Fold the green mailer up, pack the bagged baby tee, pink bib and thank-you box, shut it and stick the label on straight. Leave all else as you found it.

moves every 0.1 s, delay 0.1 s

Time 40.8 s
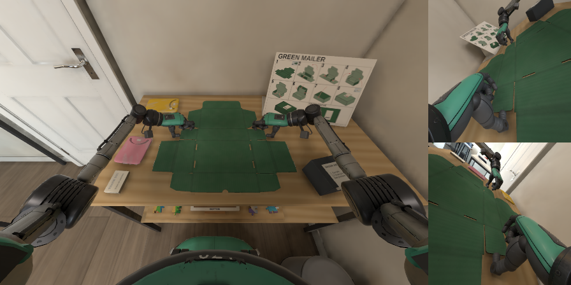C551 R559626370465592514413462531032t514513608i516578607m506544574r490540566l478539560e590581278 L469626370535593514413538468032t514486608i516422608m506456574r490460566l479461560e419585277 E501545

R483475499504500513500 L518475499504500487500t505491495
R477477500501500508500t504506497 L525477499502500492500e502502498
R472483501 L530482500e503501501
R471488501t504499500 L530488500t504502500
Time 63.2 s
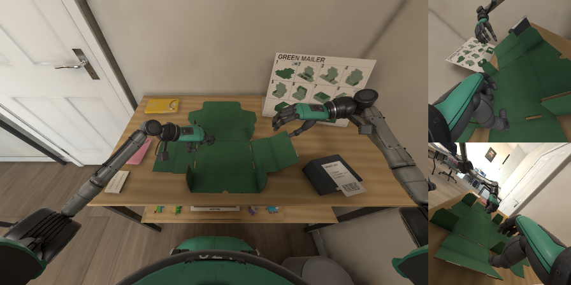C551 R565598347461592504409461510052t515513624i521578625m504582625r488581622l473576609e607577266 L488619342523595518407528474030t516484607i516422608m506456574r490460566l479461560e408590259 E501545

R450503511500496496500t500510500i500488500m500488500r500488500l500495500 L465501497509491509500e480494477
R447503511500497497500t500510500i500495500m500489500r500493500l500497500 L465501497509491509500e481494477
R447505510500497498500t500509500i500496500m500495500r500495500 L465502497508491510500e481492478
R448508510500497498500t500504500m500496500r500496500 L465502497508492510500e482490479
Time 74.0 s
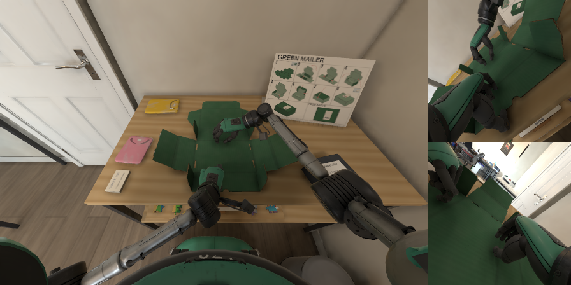C551 R513627358469595502405469500020t513530623i521565626m504565625r488565622l472567609e576585283 L506630308503598521487522403033t517487608i516422608m506456574r490460566l479461560e424603237 E501545

Rt504483503 L499490504518500497500t498496499
L500490504515501497500t498495498
Rt505483503 L500493505509501499500
Lt499495498
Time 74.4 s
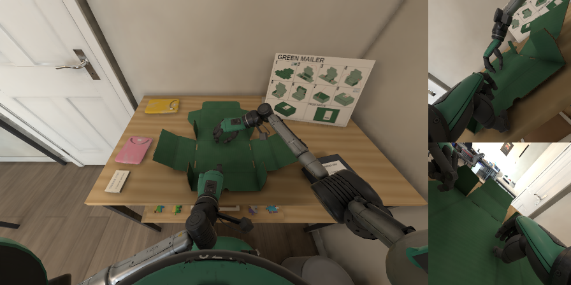C551 R513627358469595502405469500020t513530623i521565626m504565625r488565622l472567609e576585283 L506626308506590543487544411032t516486608i516422608m506456574r490460566l479461560e420602233 E501545

Rt506484503 Lt499495498
hold
L499499507t499495498
Rt506484503 L499494509503499499500t499495498
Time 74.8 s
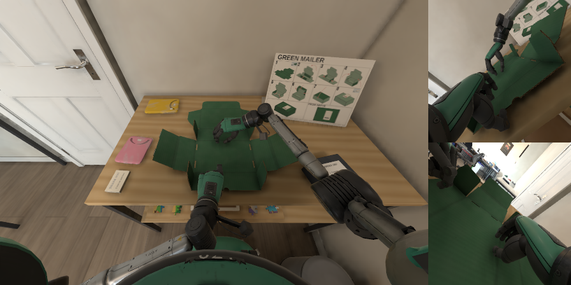C551 R513627358469595502405469500019t513530624i521565626m504565625r488565622l472567609e576585283 L506626308506590544487545411031t516485607i516422608m506456574r490460566l479461560e420602233 E501545

Rt507484503 L499488511505500499500
L500481515505502499500t499495498
Rt508484503 L500477520503504500500
Rt509484503 L501478525501506500500
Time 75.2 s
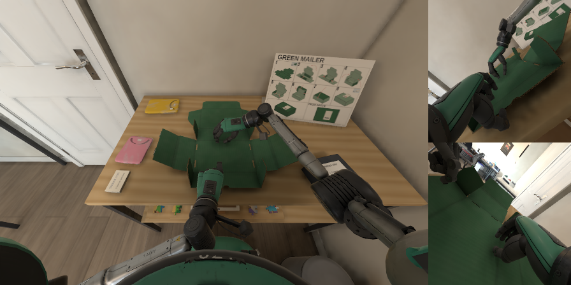C551 R513627358469595502405469500020t512530624i521565626m504565625r488565622l472567609e576585283 L506620311508587549486549414030t516484607i516422608m506456574r490460566l479461560e420602235 E501545

Rt510484503 L501482528500508500500t499497498
L501486530500509500500e491494527
Rt510484503 L501488529501509500500
Rt510483503 L500492520501506500500t500501500
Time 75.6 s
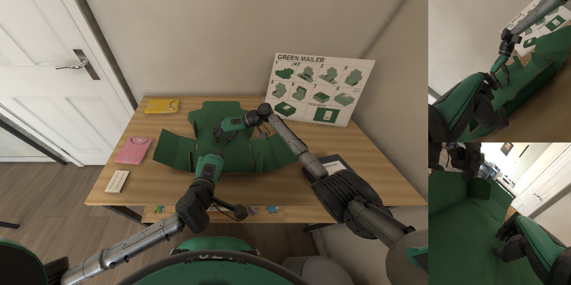C551 R513627358469595502405469500019t514531624i521565626m504565625r488565622l472567609e576585283 L507612320513587547477549416027t515481606i516422608m506456574r490460566l479461560e417600244 E501545

Rt510483502
Lt500501500
Lt499501500
Rt510483502
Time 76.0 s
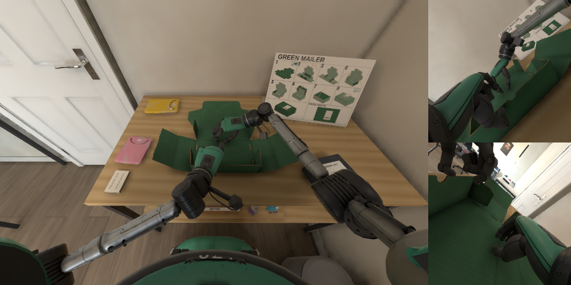C551 R513627358469595502405469500019t514531624i521565626m504565625r488565622l472567609e576584283 L507611322515587547474550417028t516483606i516422608m506456574r490460566l479461560e416599246 E501545

Lt500501501i500500501
Lt501503504i500496507m500500506r500500502
Rt510482503 Lt501510513i501486515m499495525r499500518l501503507
Lt496519515i502478514m498470544r497482545l500497531
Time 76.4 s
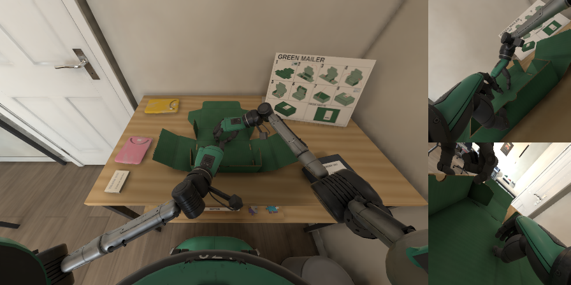C551 R513627358469595502405469500019t514530624i521565626m504565625r488565622l472567609e576584283 L507611322515587548474550417034t517487610i516418613m506457579r490460568l479461560e416599246 E501545

Rt511483503 Lt493522510i504480507m498445541r496449551l496469547
Lt495513504i505490502m499451522r498437532l493435532
Lt500505501i503496500m500471505r500459509l494446511
Lt503501500m500486499r501480498l497472496
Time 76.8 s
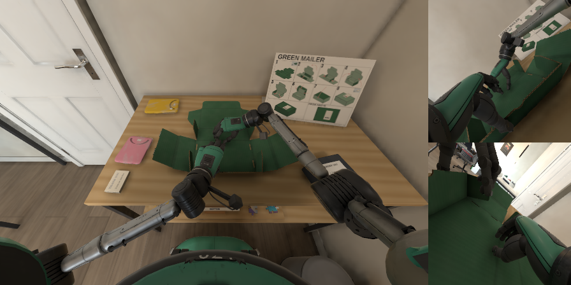C551 R513627358469595502405469500019t515531624i521565626m504565625r488565622l472567609e576584283 L507611323515587548474550417096t512513623i520395624m504403626r487405624l474415609e416599246 E501545

Lt504499501r500492498l499490495
Ll499493496
Rt511482502 L501501502498500500500m500499500
L502502506492500502500l499496498
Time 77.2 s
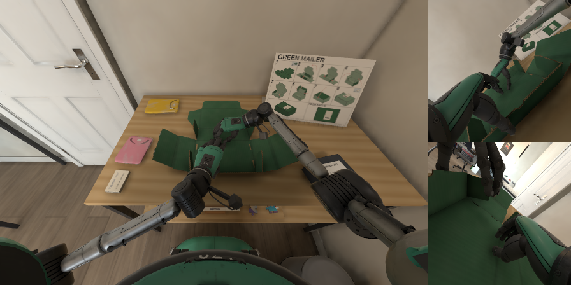C551 R513627358469595502405469500019t515530624i521565626m504565625r488565622l472567609e576584283 L507611323515587547473550417096t516515622i521394624m504394625r487394621l473399604e416599246 E501545

L504503511486500505500t500497501
Rt512483502 L505504513483501506500t500496501
L506505512482501506500
L506506511482500506500t500495501
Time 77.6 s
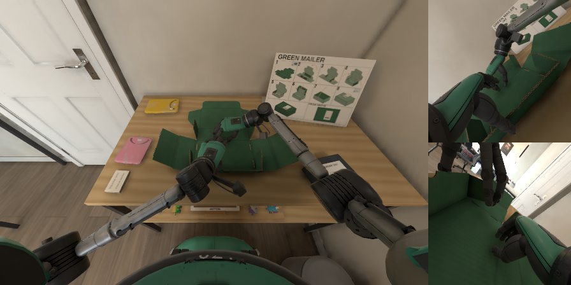C551 R513627358469595502405469500020t515530624i521565626m504565625r488565622l472567609e576584283 L508613326509595529470531410096t516514622i521394624m504394625r487394621l472396602e423600256 E501545

L505506510482500506500
L503508509482500506500
L502511508482500506500t500496501
L502512508483500506500t500495501e517494520
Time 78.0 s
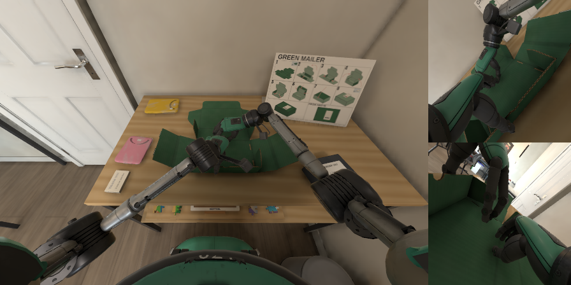C551 R513627358469595502405469500020t515530624i521565626m504565625r488565622l472567609e576584283 L509616328501600503468503405096t516512623i521394624m504394625r487394621l472396602e433599265 E501545

L501513507483500506500e516493520
L500514507482500506500t500496501e513490522
L500514506482500506500t500497501e510487524
L500514505482500506500e508485524
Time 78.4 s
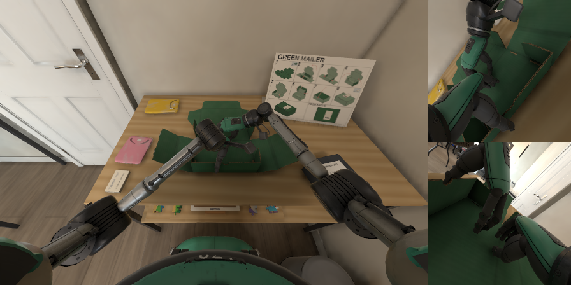C551 R513627358469595502405469500020t515530624i521565626m504565625r488565622l472567609e576584283 L510621329492597477469476408096t516510623i521394624m504394625r487394621l472396602e439594275 E501545

R502513496498500499500 L499514505483499505500t499497500e508485521
R507496501498499496500t511484503 L499512506489499503500e505490513
R513476508498499492500 Lt497495501
R515458514499499490500t502493501e511477517 L498512503496500502500t496495501
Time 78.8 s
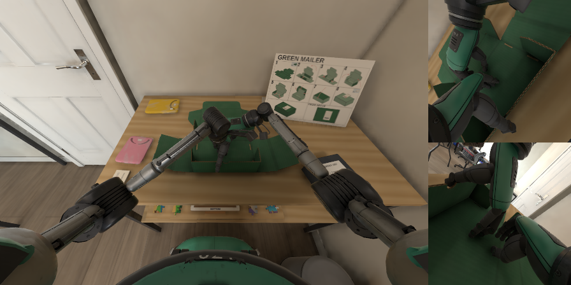C551 R515625358474596501404474499032t524518626i521565626m504565625r488565622l472567609e578582285 L510622330488592463470461413096t518512622i521394624m504394624r487394621l472396602e441590281 E501545

R516454514499498490500t493510499 Lm501499502
R521462513498497491500t491513498 Lt495493502m501498502
R528472513498497491500t493511498 Lm501498503
R537485513497496492500
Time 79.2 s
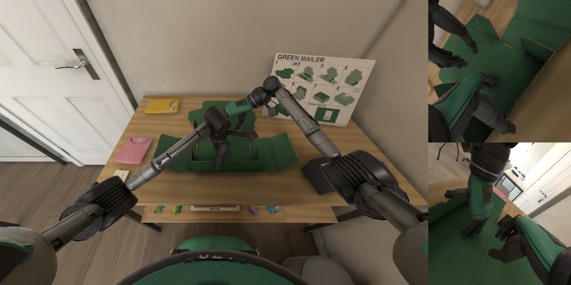C551 R524606363488599499401488497024t517526625i521565626m504565625r488565622l472567609e581571292 L510622330487592464470462413096t517514622i521394624m504395624r487394621l472396602e441590281 E501545

R544496512496496494500 Lt495492501m500497502
R548502511495496494500 Lt495492501
R546503510495495494500
R529503507 Lm501496501
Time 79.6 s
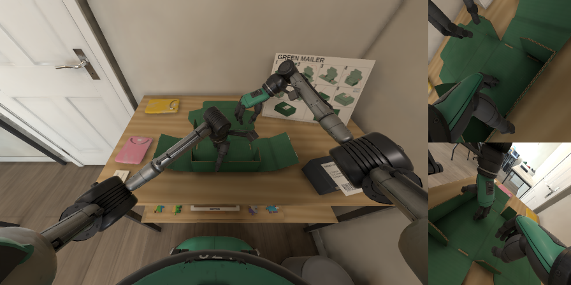C551 R543604367498600493400497492021t515529624i521565626m504565625r488565622l472567609e582562297 L510622330487593464470462412096t515512622i521394624m504395625r487394621l472396602e440590281 E501545

hold
R501502503
Lt495496501m501495501
hold
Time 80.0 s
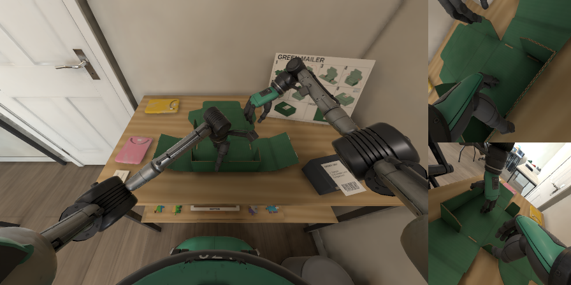C551 R548604367500600492401499490021t515529624i521565626m504565625r488565622l472567609e582561297 L510622330488593464471462412096t516511622i521394624m504395626r487394621l472396602e440590281 E501545

hold
Lm501494500
Lm501493500
hold
hold
Lm501493500
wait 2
Lt496494501m501493500
Lm501492500
R500505504
R501519509
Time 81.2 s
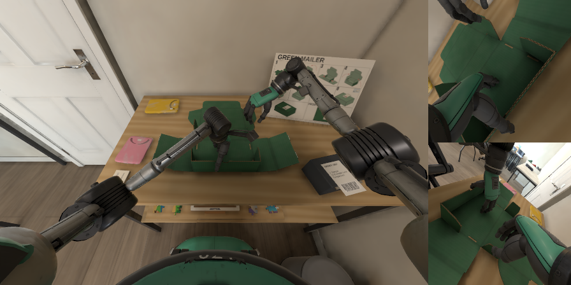C551 R548604368500600492401499490021t515529624i521565626m504565625r488565622l472567609e581561297 L510621330487593464471462412096t515512622i521394624m504394626r487394621l472396602e440590281 E501545

R502533513 Lm502492499e499497504
R501538510
R499533506 Le497495505
R499521503
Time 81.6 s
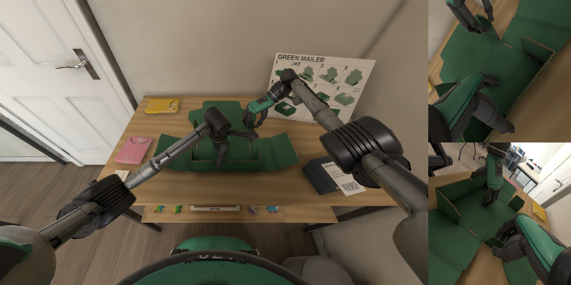C551 R549618370500600491401499490021t515529624i521565626m504565625r488565622l472567609e573559300 L510621330487593464471462412096t515512622i521394624m504394625r487394621l472396602e439589282 E501545

Lt496495501
Lm501492500
Rt500503500i500496500m500497500r500497500l500497500
Rt500505500i500494500m500495500r500495500l500495500
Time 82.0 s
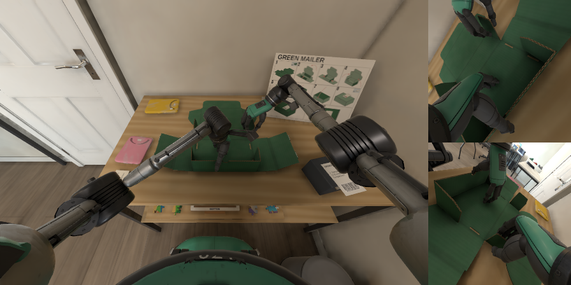C551 R548619370500600492401499490020t516529624i521564626m504564625r488564622l472566609e573560300 L510622330487592464471462412096t515512622i521394624m504394625r487394621l472396602e439588283 E501545

Ri500493500m500495500r500495500l500495500
Rt499505500i500493500m500495500r500495500l500495500
Rt499505500i500493500m500495500r500495500l500495500
Rt500505500i500493499m500495500r500495500l500495500 Lt497495501
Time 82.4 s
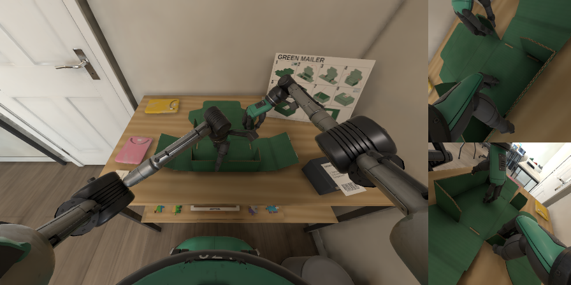C551 R548619370500600492401499490006t515536625i521555626m504557626r488557622l472559609e573560300 L510622330487592464471462412096t515512622i521394624m504394625r487394621l472396602e439588283 E501545

Rt500505500m500495500r500494500l500495500
Rt500502500m500499500r500494500l500494500
Rt501514494i499491496m500498498r500494500l500493500
Rt503527487i498484493m500495496
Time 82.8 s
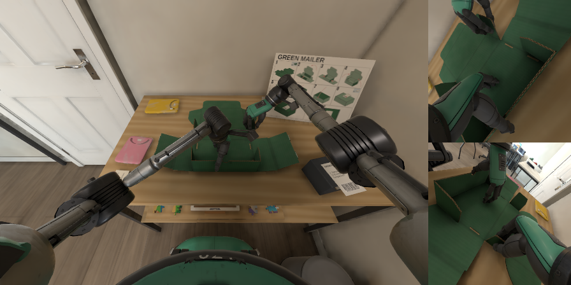C551 R548619370500600492401499490000t515538625i521553626m504553625r487550622l472552609e573560300 L510622330487592464471462412096t515512622i521394624m504394625r487394621l472396602e439588283 E501545

R501502503500500500500t505535481i498479490m501492496
R501500501505500500500t505532483i500478490r501493496 Lm501492500
R501499498510500500500i501477489r502492496
R501498494512500500500t504531483
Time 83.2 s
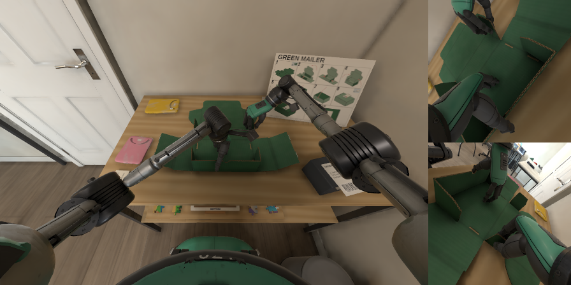C551 R548619370500600499401500489000t516540624i521553626m505552624r487549622l472549609e580566295 L510621330487593464471462412096t515511622i521394624m504393625r487394621l472396602e439588282 E501545

R501498493514500500500t503532483r502494497
R501498491517500500500e535519469
R501499490518500500500
R501499489518501500500
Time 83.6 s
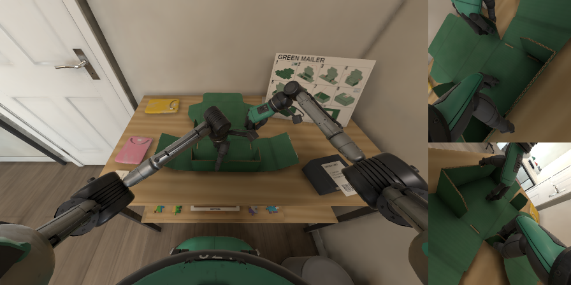C551 R548619367501597523401503489000t516540624i521553626m505551624r488549622l472549609e593574283 L510622330488593464471462412096t515511622i521394624m505393625r487394621l472396602e439588282 E501545

R501500487519501500500
R500501486519500500500 Lt499496500
R500503485519500500500 Lm500492501
R500505484518500500500 Lt499496501
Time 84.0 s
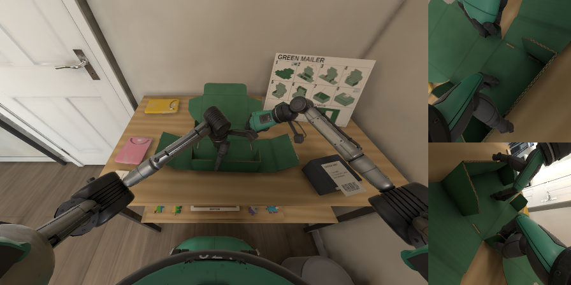C551 R548618362501587550401506491000t516540624i521552626m505551624r488548622l472549609e604580268 L510622330488593464470462412096t514509622i521394624m505393625r487394621l472396602e438588282 E501545

R500509480516500500500 Lt500497501m499492500
R500514476513500500500
R500521476509500500500
R500525479506500500500 Lm498491499
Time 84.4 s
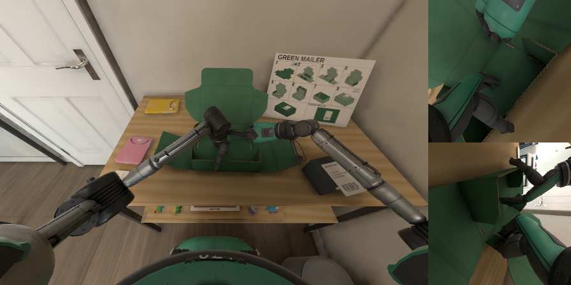C551 R547621355500573568401508492000t514539624i521552626m505551624r488548622l472549609e610581255 L510622330488593465470463412096t515510622i521394624m505393626r487394621l472396602e438588283 E501545

R500521487
R500515495 Lm498493500
Lt500497501
hold
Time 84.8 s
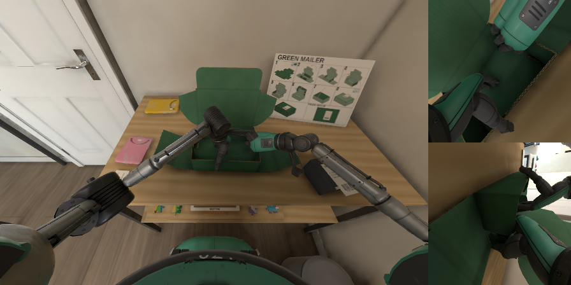C551 R547624352500571571401508492000t513539624i521552626m505551624r488549622l472549609e611582251 L510622330488593465470462412096t515510622i521394624m504393626r487394621l472396602e439588283 E501545

hold
Rt508533483i498479490r501495497
Lm498493499
Lt501496501
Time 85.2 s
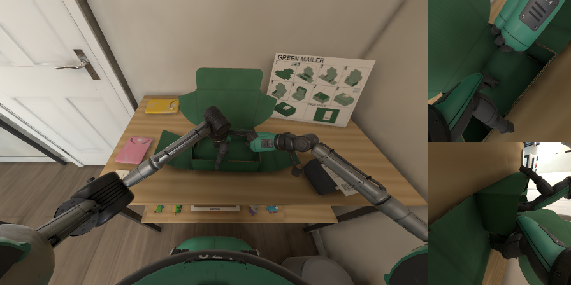C551 R547624351500571570401508492000t513540624i521552626m505551624r488549621l472549609e611582251 L510622330488593464470462412096t515511622i521394624m504393625r487394621l472396602e438588283 E501545

hold
Rt508532483i498478489r500496498 Lm498494500
hold
hold
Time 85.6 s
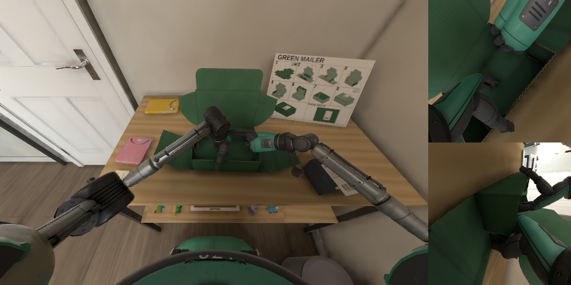C551 R547624351500571570401508492000t514540624i522552626m505551624r488549621l472549609e611582251 L510622330488593464470462413096t515510623i521394624m504393625r487394621l472396602e438588283 E501545

R501507501 Lm498495500
hold
hold
Lm498495501
Rt509533483
hold
Lm498496501
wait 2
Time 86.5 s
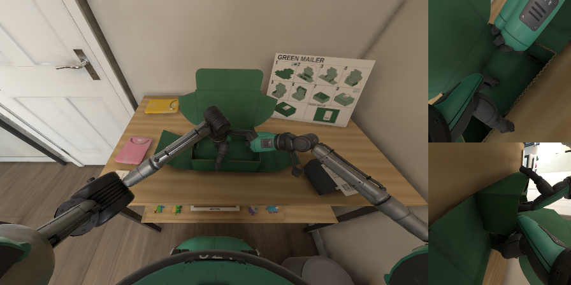C551 R547624351500571570401508492000t514540624i522552626m505551624r487549621l472549609e611582251 L510622330488593464469462413096t515510623i521394624m504393625r487394621l472396602e438588283 E501545

hold
Lm497496501
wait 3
Lm498496500
hold
hold
Rt510533483
Lm498497501
hold
hold
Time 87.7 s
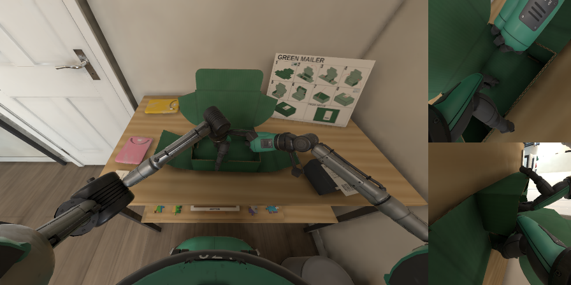C551 R547625351500571570401508492000t515540624i522552626m505551624r487549621l472549609e611582251 L510622330488593464469462413096t515510623i521394624m504393625r487394621l472396602e438588283 E501545

hold
hold
hold
hold
hold
Lm498498501
hold
hold
Lt500497501
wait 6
Ri497477488 Lt500496500
hold
Lm498499502
Lt499499500
hold
hold
hold
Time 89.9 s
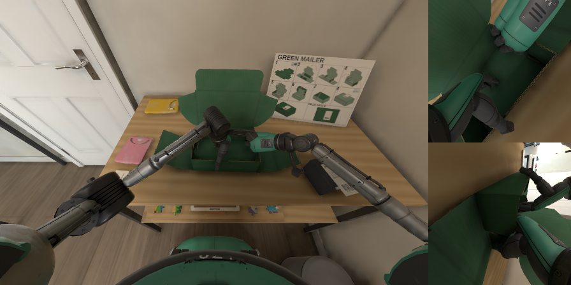C551 R547625351500571570401508492000t515540624i521552626m505551624r487549621l472549609e611582251 L510622330488593464470462413096t515509622i521394624m504394625r487394621l472396602e438588283 E501545

hold
hold
hold
Lm498497501
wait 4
Lm499497500
hold
hold
Lt500498501m498497501
R501506501500501500500
R502507500505501500500
R502508500510501499500 Lt500497501
R502509500513500499500
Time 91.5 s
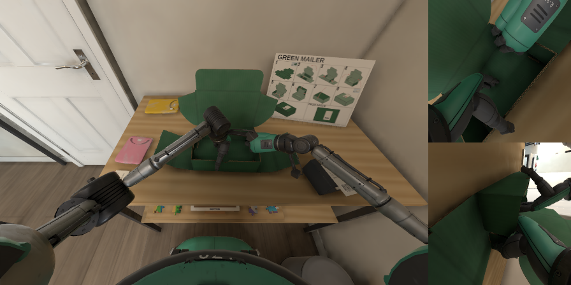C551 R547625351500567574401508493000t515540624i521552626m505551624r487549621l472549609e612582248 L510622330488593464470462413096t515511622i521394624m504394625r487394621l472396602e439588283 E501545

R502509499513500499500 L497509498t500490503i500503501m499502501r500503500l500502501
R503511498509500499500t504533482i498479490 L496491496495500502500t500491503i500508502m500509501r500509500l500506503
L494471495497501501500t500493502i500513501m499513501r500512500l501508504e495490511
R502512498504499499500 L493462498501506499500t499499500i500512500m500511500r500512500e485484514
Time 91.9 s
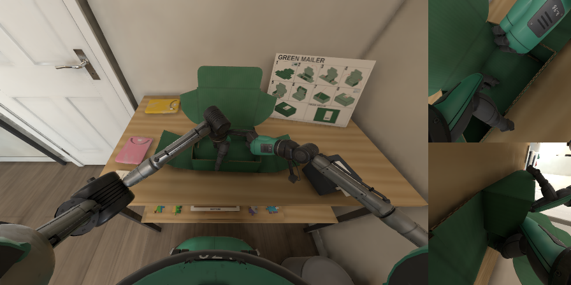C551 R547624351502558582401510495000t515540624i521553626m505551624r488548621l472549609e613582244 L509618328487592462469460413089t516504625i521400626m504399626r487400621l472400605e438586284 E501545

L490469501504510497500i500509499m500511499r500512500l500505503e480486509
L486476504506513496500i500510500m500511500r500512500l500507503
L483479505508515495500i500512500m500512500r500512500l500510502
L482481506508515494500i500512500m500512500r500512500l500512501
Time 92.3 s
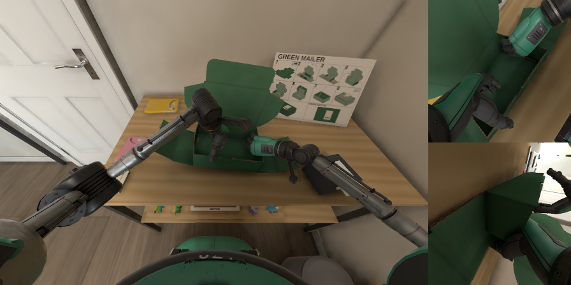C551 R547624351501557582401510495000t515540623i520553626m505551624r488547620l472549609e613582244 L504605329486595473454469417075t515504624i521415625m504414625r487416621l472409609e428582285 E501545

L481483506508515494500i500512500m500512500r500512500l500511500
L478486506507515494500i500512500m500512500r500512500l500511500
L475490506506515494500i500512500m500512500r500512500l500512500
L470494506506516493500i500511500m500512500r500510500l500512500
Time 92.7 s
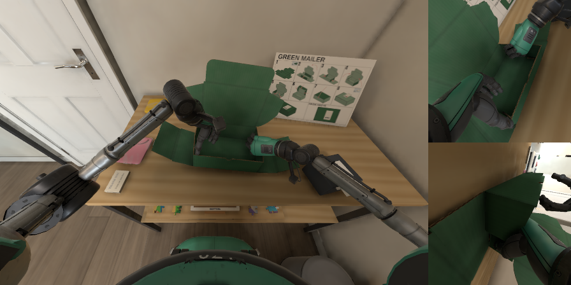C551 R547624351501557582401510495000t515540623i520553626m505551624r488547620l472549609e613582244 L495598332491599487434484427059t515505624i521432626m504430625r487432622l472425609e415580280 E501545

L466497507505517492500t500490501i500503499m500501499r500503500
L463501507504517492500t501473500i500508497m500503498r500502500l500506500
L461504508503516492500t500496500i500502500m500504500r500502500
L460505507503516492500t500500499m500503501l500503500
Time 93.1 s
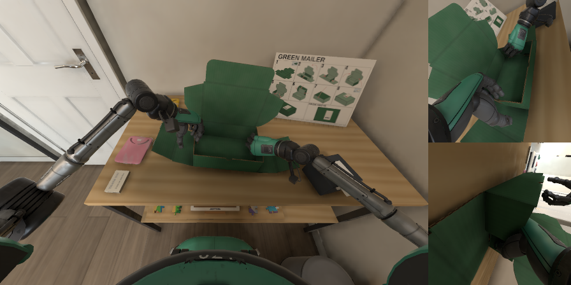C551 R547624351501557582401510494000t515540623i520553626m505551624r488547620l472549609e613582244 L480597335500600496417498445034t515488625i521441624m504437624r487439622l472436609e401577270 E501545

L460504507504516492500t500500499m500503501
L461504508504517492500t500489499
L461505508503517492500t500485500
L461505508503517492500t500483500
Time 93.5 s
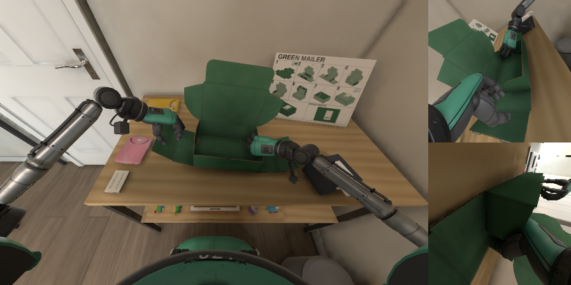C551 R547624351501557582401510494000t515540623i520553626m505551624r488547620l472549609e613582244 L464598338512599501406512467030t515485624i521440625m504441625r487440622l472438609e394574262 E501545

L461505507503517492500t500485500
L462507507503516492500t500493499i500503499m500501499
L464512507503514493500t501483495i500510497m500505498
L464523506502512493500t503473489i499516494m501508497
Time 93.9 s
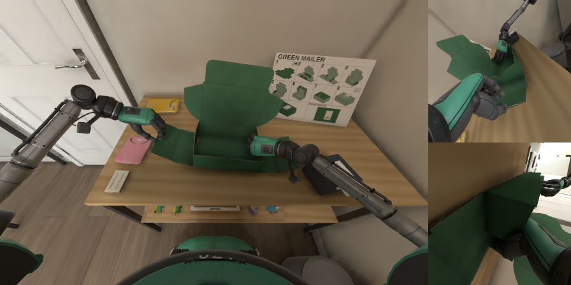C551 R547624351501557582401510495000t515540623i520553626m505551624r488547620l472549609e613582244 L447601340525597501404525491012t515469624i521443625m504442625r487440622l472438609e394574262 E501545

L466534504501511493500m501507497
L481543502500507496500t502489495i500506497m500502499
L499546501499503499500t500511505i501492502m499493503
L505531501
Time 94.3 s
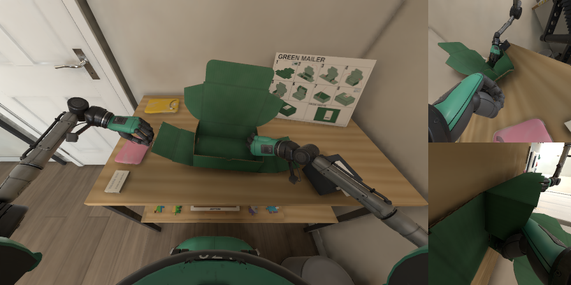C551 R547624351501557582401510495000t515540623i520553626m505551624r488547620l472549609e613582244 L436616341534594499406534503000t515456620i521447623m504447623r487440622l472438609e398578264 E501545

hold
Li500498501
L500500500500500500500t500500501
Lt500499500i500501500
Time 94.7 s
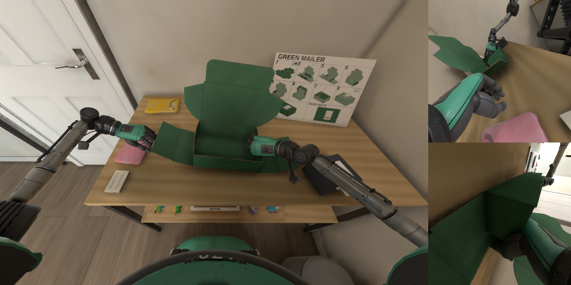C551 R547624351501557582401510495000t515540623i520553626m505551624r488547620l472549609e613582244 L437621341534594499406534504011t515466624i521440626m504441625r487440622l472438609e399579265 E501545

L501500501t500499500
hold
hold
L501501502
hold
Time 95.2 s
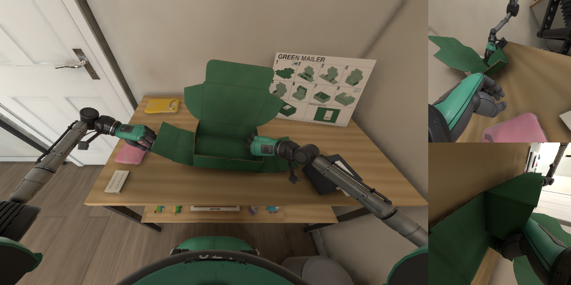C551 R547624351501557582401510495000t515540623i520553626m505551624r488547620l472549609e613582244 L437621341534594499406534504010t515466625i521441625m504441625r487440622l472438609e399579265 E501545

L501500502
hold
hold
hold
R499510500502501499500
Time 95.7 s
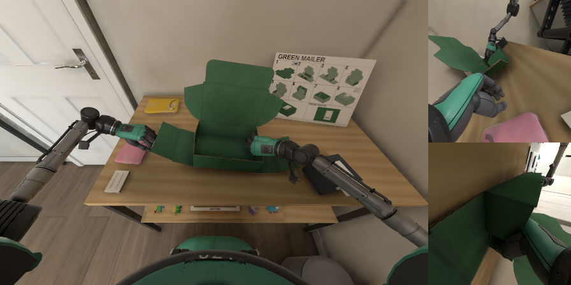C551 R547624351501557582401510495000t515540623i520553626m505551624r488547620l472549609e613582244 L438621342534594499406534504010t515466625i521441625m504441625r487440622l472438609e399579265 E501545

R498511500501502498500
R497512500500503498500
R498512500500503497500
R498512500499503497500
